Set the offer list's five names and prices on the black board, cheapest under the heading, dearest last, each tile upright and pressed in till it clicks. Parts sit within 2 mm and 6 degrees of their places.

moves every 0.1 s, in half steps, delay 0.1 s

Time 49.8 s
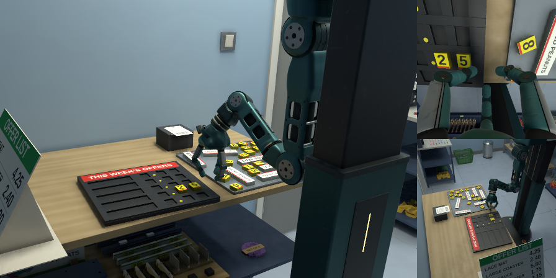C519 R518633557499600500600501507041t500471652i525514653m475514652e568606509

R571518521501484498500
R548520514501490498500
R531520508501494498500
R516518504
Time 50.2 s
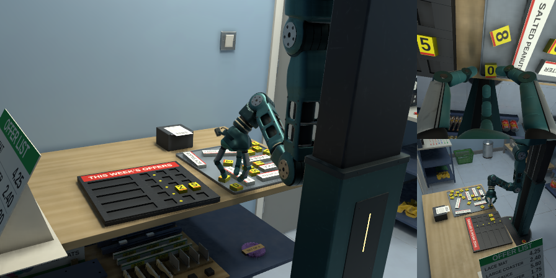C519 R532637561499600500599501517041t500471652i525514653m475514652e567606506

R504516500
R500512500
R499508502
R499504502
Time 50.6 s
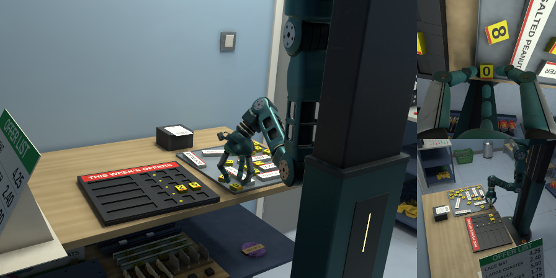C519 R533640561500600500598500518041t500471652i525514653m475514652e568606505

R500502500
hold
hold
hold
R500510500498500499500
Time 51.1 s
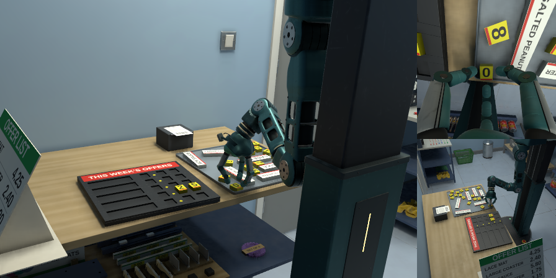C519 R533640561500600500598500518041t500471652i525514653m475514652e568606505

R501520498
R501518498
R500510500
R499504502
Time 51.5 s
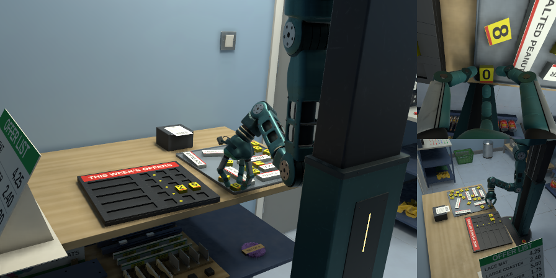C519 R533643561500600499598500518041t500471652i525514653m475514652e568605504

R499502504
R496500509
R494500515
R495500518
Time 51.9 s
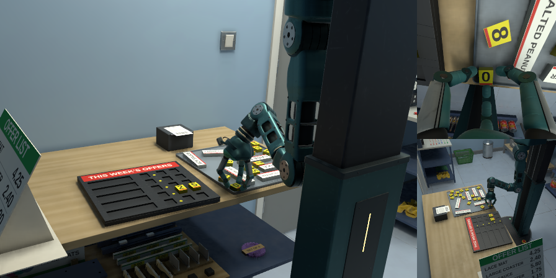C519 R533644562500600499598500518041t500471652i525514653m475514652e567606506

R495500518
hold
hold
hold
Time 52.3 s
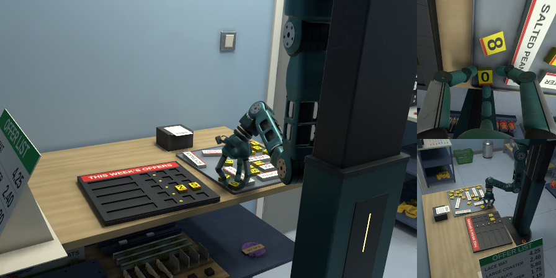C519 R532644565500600499598500518041t500471652i525514653m475514652e567606508

R501502496
R501504498
R500504500
R500504500
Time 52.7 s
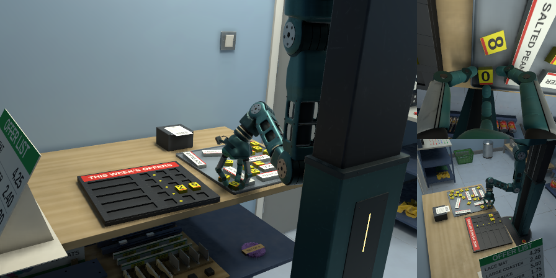C519 R532644565500600500598500518040t500472652i525514653m475514652e567606508

hold
Rt500499501
hold
Rt500501501i497498500m502499500
Rt500507500i495497499m507496500
Rt500510500i495497500m508495500
Rt500505500i495497500m504498500
R500502500t500501499i497498499m502499499
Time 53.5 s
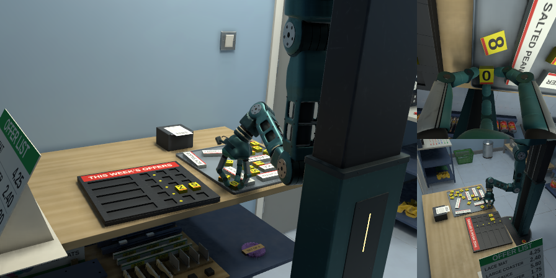C519 R532644565500600499598500518030t500477653i522513653m480511653e567606507

Rt500505497i491495496m507496496
Rt500510496i487492493m512493494
Rt500511496i486492493m513493494
hold
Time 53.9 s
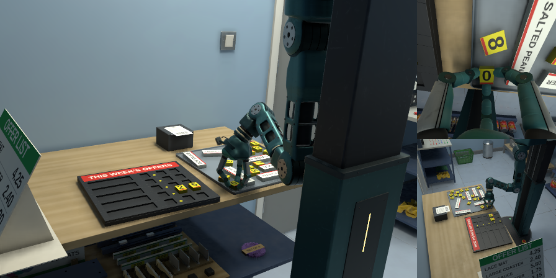C519 R532645565500600499598500518028t500478652i520512652m482511652e567606507

R500494500
R500488500
R500478500m511494495
R500470500500502500500
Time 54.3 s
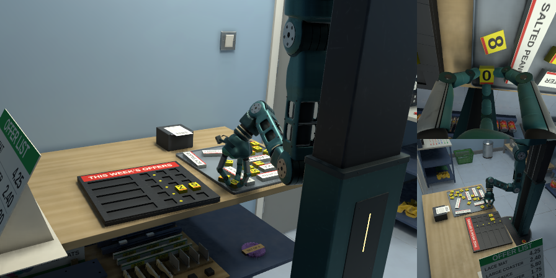C519 R532642564500600499598500518028t500478652i520512652m482510652e567606508

R493468495
R485468488500504500500
R471472476500506500500
R459478463500508500500
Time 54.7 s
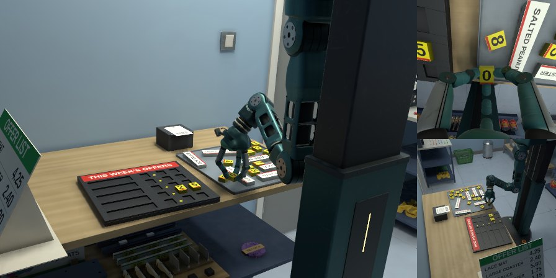C519 R528635562500600500599500515028t500478652i520512652m482511652e567606509

R447484450500512500500
R439490442500514500500
R437498440500514500500
R440508443499512502500
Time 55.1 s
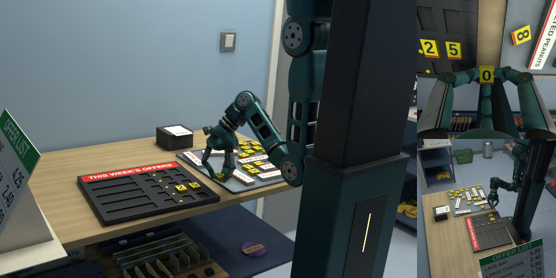C519 R516633550501600500600499505028t500478652i520512652m482511652e571606507

R450514453499510502500
R461516462499510502500
R474516473
R483514483500504500500
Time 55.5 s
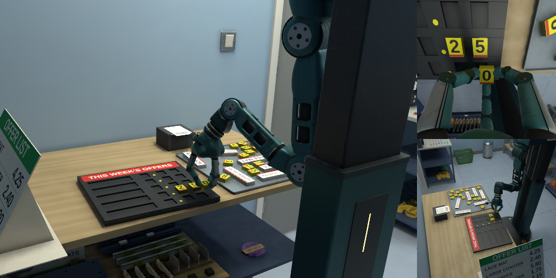C519 R507636542500600500600500499028t500478652i520512652m482511652e574605507

R493516491
R497516497
R500514500
R500510500i487491493m511495495
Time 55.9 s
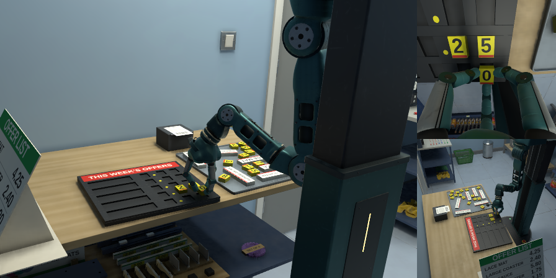C519 R505640541501600500600499498028t500478652i520512652m482511652e575605507

hold
hold
hold
R501500503502500505500t500510495i487491493m511495495
R501502503503500510500i487491493m511495495
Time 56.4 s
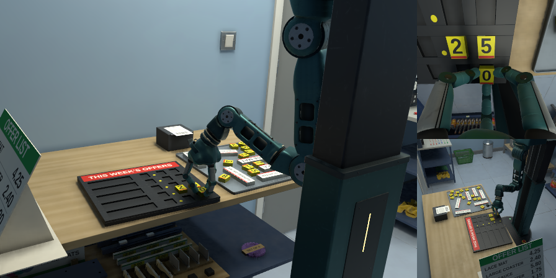C519 R505640541500600500600500498028t500478652i520512652m482511652e576605506

R502504501i487491493m511495495
R500506500i487491493m511495495
R500506500i487491493m511495495
R500504500i487491493m511495495
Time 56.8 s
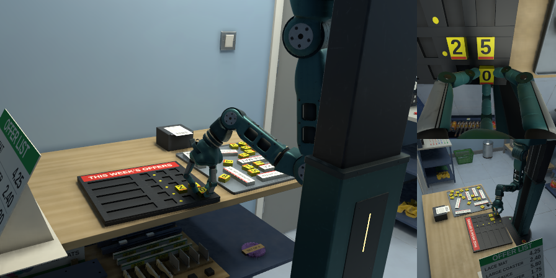C519 R506641541496600501600504498028t500478652i520512652m482511652e577605505

R500502500i487491493m511495495
R500502500i487491493m511495495
Ri487491493m511495495
Ri487491493m511495495
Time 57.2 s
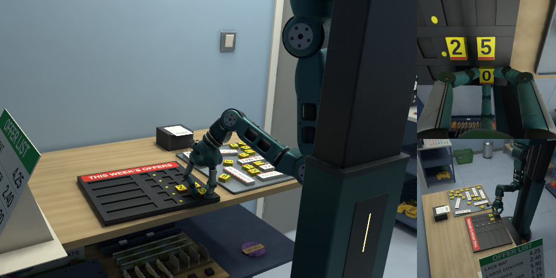C519 R505642541497600501600503498028t500478652i520512652m482511652e578605505

Rt500507497i490493495m509496496
Rt500502499i497498499m503499499
R500502500t500499500i501500500m499500500
Rt500499500m499501500
R499502502t500498500i501501500m498501500
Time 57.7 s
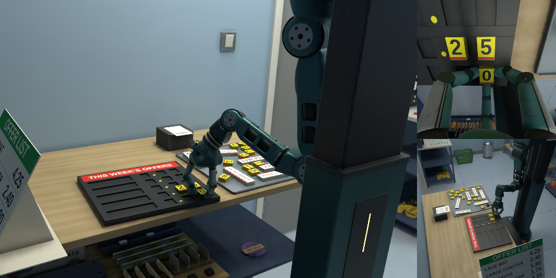C519 R505642541496600501600504498031t500476652i522512652m480511652e578605505

Rt500498500i502501500m498501500
R500500500t500495500i505503500m494503500
R500494500t500495500i506503500m493504500
R500486500
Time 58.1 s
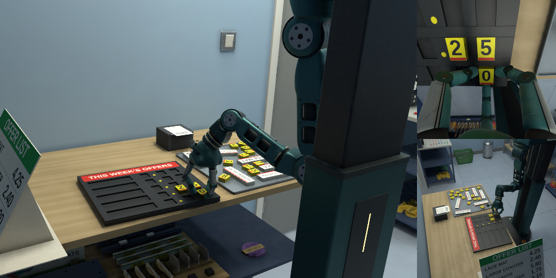C519 R505641541497600501600503498041t500471652i525515652m476514652e577605505

R500484500i501501500
R500484500m500500501
R500484500
R500484500
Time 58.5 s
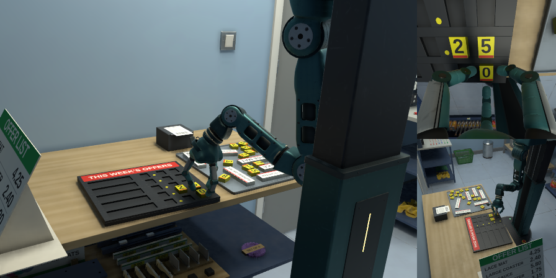C519 R506638541496600501600504498045t500470652i527515652m473515653e576605506

R500490500
R500496500
hold
hold
R498496512499500497500t500496501i503502501m497502500
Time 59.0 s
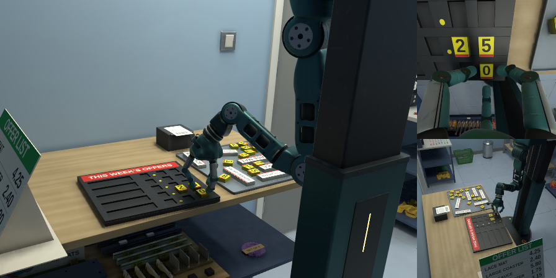C519 R506637541497600501600503498044t500470652i527515652m474515653e576605506

R494490526498500495500
R494486545
R493482564500502496500t500499500i501501500
R491480584499504497500
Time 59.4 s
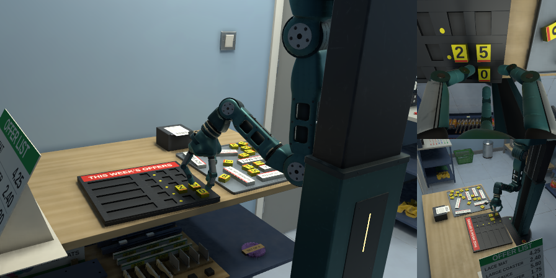C519 R505634548499600500600501497051t500466653i529517653m471517653e567606511

R490482599
R491488612500502500500
R491494619501502498500
R493500619503502499500
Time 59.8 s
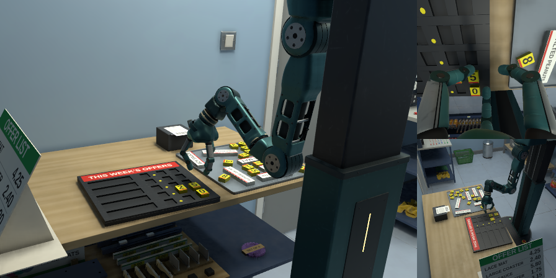C519 R503631570500600499600500495051t500466653i530517653m471517653e555604527

R494506616502502501500
R495512607
R497516597502502501500
R498518578
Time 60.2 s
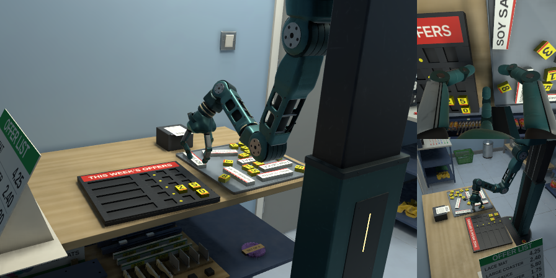C519 R502633595500600499600500494052t500466653i530517653m471517653e549599542

R498518561
R499518542
R499516525
R499516513
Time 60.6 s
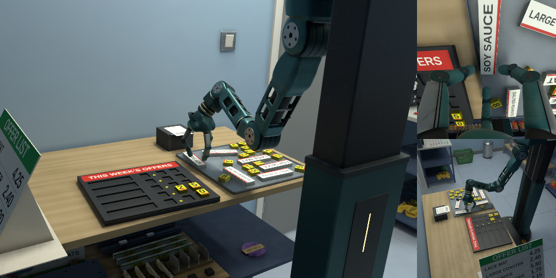C519 R502637607500600500600500494052t500466653i530517653m471517653e548596549

R500516504500502500500
R500512500
R501508498
hold
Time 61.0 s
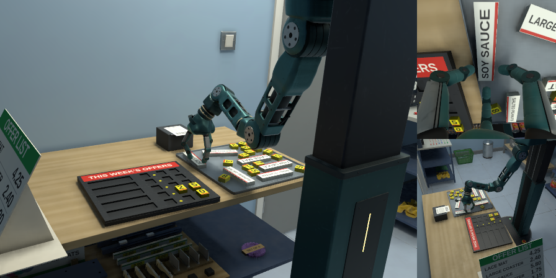C519 R502640608500600500600500493052t500466653i530517653m471517653e548596549

R500502500
hold
hold
hold
R499510497
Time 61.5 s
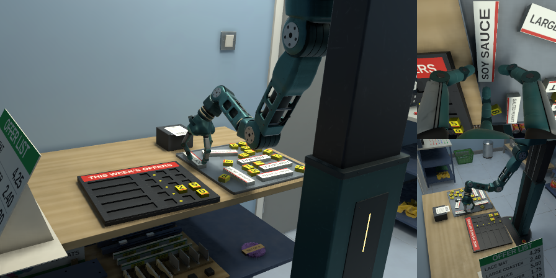C519 R502640608500600500600500493052t500466653i530517653m471517653e548596549

R499520497
R498518499
R500510500502500501500
hold
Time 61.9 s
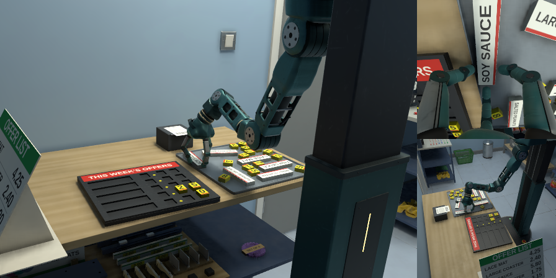C519 R502644608500600500600500493052t500466653i530517653m471517653e548597548

R502502501
R505500504
R506500507
R506498507
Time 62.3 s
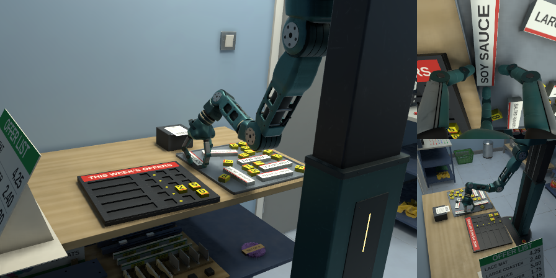C519 R503644608500600500600500493052t500466653i530517653m471517653e549597548

R507498505
R506500502
hold
R499502497
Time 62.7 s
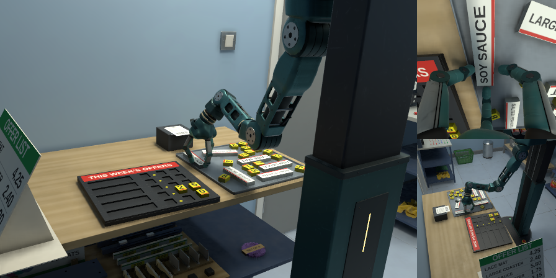C519 R504644609500600500600500493052t500466653i530517653m471517653e549597548

R497502497
R496504499
R498506499
hold
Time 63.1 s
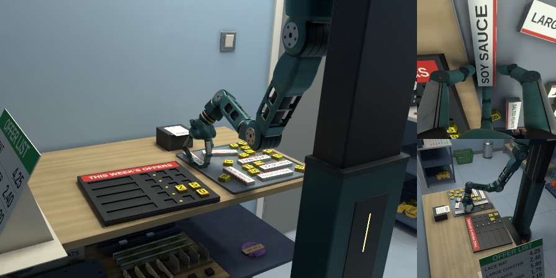C519 R503644609499600500600501493051t500467652i530517653m471517653e549597548

hold
Rt500505501i495497500m505497500
Rt500510501i491495500
Rt500505500i495497500m505497500
Rt500507499i495497499m505497499
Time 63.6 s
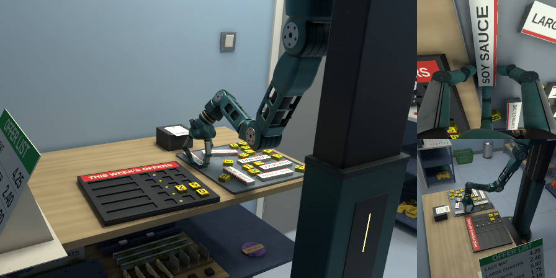C519 R503644609499600501600501493042t500471653i525514653m474515653e549597548

Rt500506498i494496498m506497498
Rt500512495i486492493m513492494
R502504501t500517492i479488489m520489490
Rt500518492i478487489m520488490
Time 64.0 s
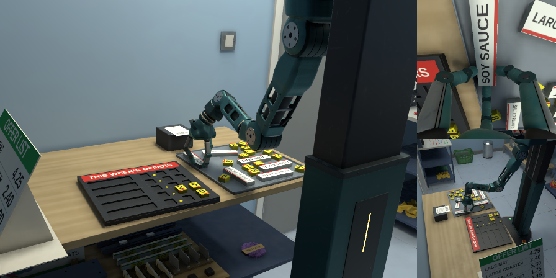C519 R503644609499600500600501493038t500473653i524514652m476514652e549597548

R502498501i479488490
R502492501t500517493
R499484502t500515495i482489492m516491493
R499474502t500512496i485491494m513493495
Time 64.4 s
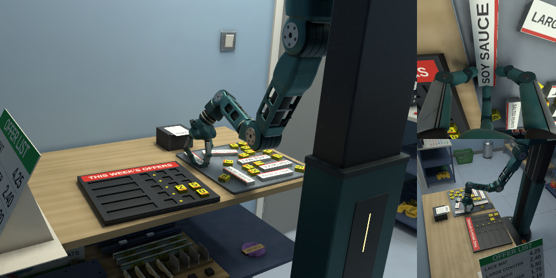C519 R504643609500600500600500493037t500473652i524514652m477513652e549597548

R494468498501496498500
R485470494503486497500i485491493
R470476489506474496500
R457482484508462495500
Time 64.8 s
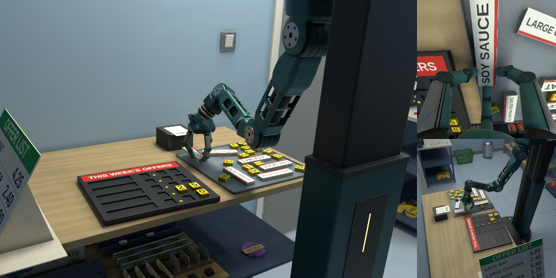C519 R501637608501600502600499500038t500473652i524514652m477513652e546595550

R443484476514448491500
R431482467523438485500
R423480460533432481500t500514495i483489492m515492494
R423482455542432480500t500516493i481488490m517490492
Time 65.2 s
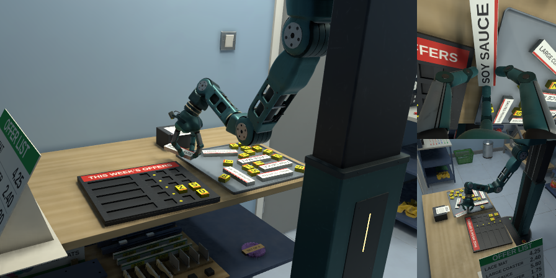C519 R488633603507598518591487538038t500473652i524514652m477513652e537593548

R424486454549432484500t500518493i479487489m519489491
R427490455551432490500i479487489
R427492455549430495500i479487489
R425490456544426498500t500517493i479487489
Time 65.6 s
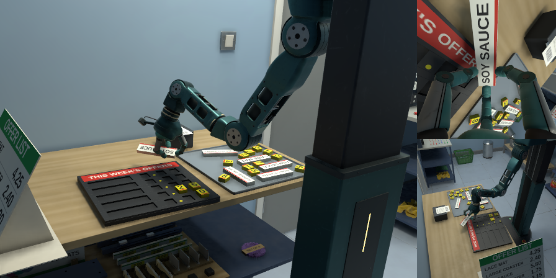C519 R471630594499584554559457568037t500473652i524514652m477513652e532596537

R420488457536422495500
R415484459528420487500
R413476458522420481500
R414470456521420474500i479487489
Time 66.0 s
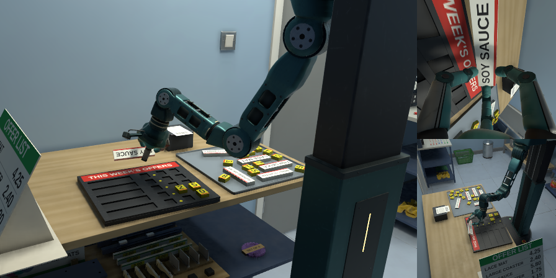C519 R452627586468570564511436576037t500473652i524514652m477513652e527594533

R417466455522420470500i479486489
R418464451523422468500i479486489
R423468449523424468500i479486489
R430472448524424466500i479486489
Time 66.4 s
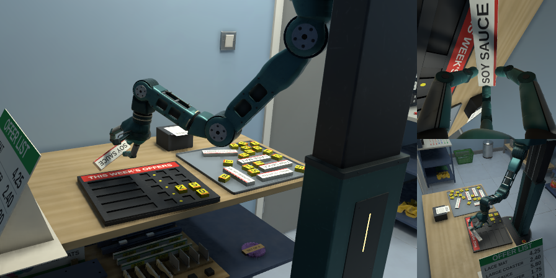C519 R434620575450570551455429554037t500473652i524514652m477513652e512585533

R439478447524424464500i479486489
R448482446525426462500i479486489
R460488442524428460500i480486489
R474494439523428457500i480486489m519490491
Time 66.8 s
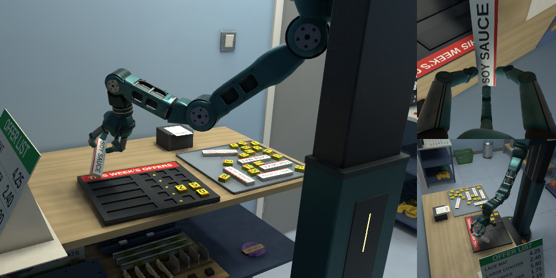C519 R421615563446577534419441505037t500473652i524514652m477513652e499573528

R491500434521428457500i480486489
R504506429517426455500i480486489
R520518420512426457500i480486489
R536534407504424463500i480486489m519490491
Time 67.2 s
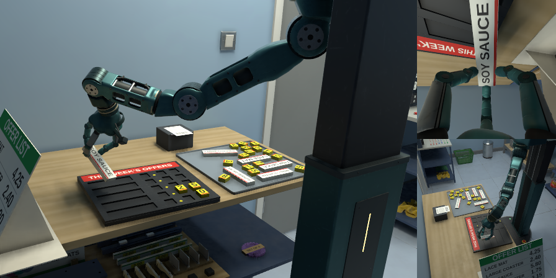C519 R420616548460590519417473452037t500473652i524514652m477513652e494567520

R551546400498424465500i480486489m519490491
R563552398498426467500t500515494i483487491m516492493
R565550403499428470500t500513495i485488493m513493495
R562544410502432473500t500512495i486489493m513494495
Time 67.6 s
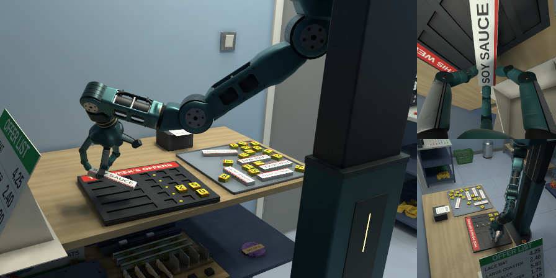C519 R431627526479598501451490413037t500473652i524514652m477513652e502578510

R555538425503442475500i486489493
R544532442503452480500i486489493m513493495
R532526461504464484500i486489493m513493495
R523522474504474491500i486489493m513493495
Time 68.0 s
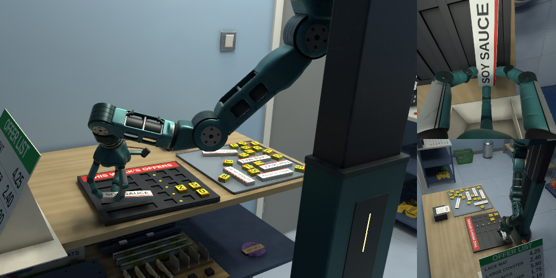C519 R442635511496600498489498401037t500473652i524514652m477513652e508584504

R512518485502486494500i486488493m513493495
R507518494i486488493m513493495
R501514498i486488493m513493495
R499512502i486488493m513494495
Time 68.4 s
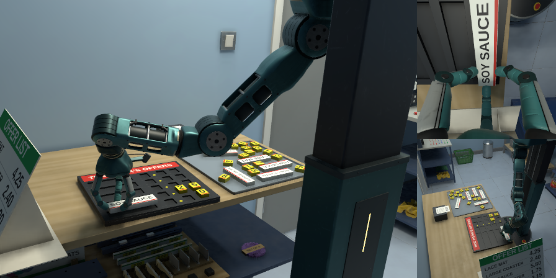C519 R445639508500600500498500400038t500473652i524514652m477513652e510585503

R499506502i486488493
Ri486488493m513494495
Ri486488493m513494495
R500500500500498500500i486488493m513494495
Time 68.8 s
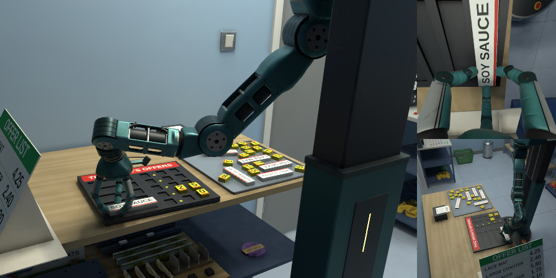C519 R445640508500600499498499400038t500473652i524514652m477513652e509585503

Ri486488493m512494495
Ri486488493m512494495
R500500500i486488493m512494495
R500500500500502500500i486488493m512494495
R500498500500506500500i486488493m512494495
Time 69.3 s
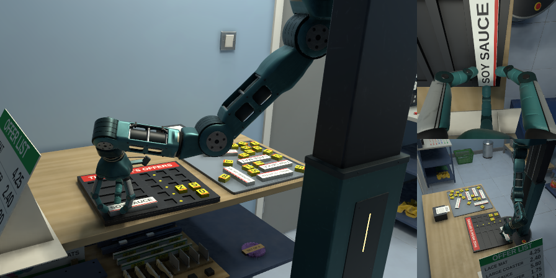C519 R445640508500600499498499400038t500473652i524514652m477513652e509585503

R500498500501506498500i486488492m512494495
Ri486488492m512494495
R500502500i486488492m512494495
R502504501i486488493m512494495
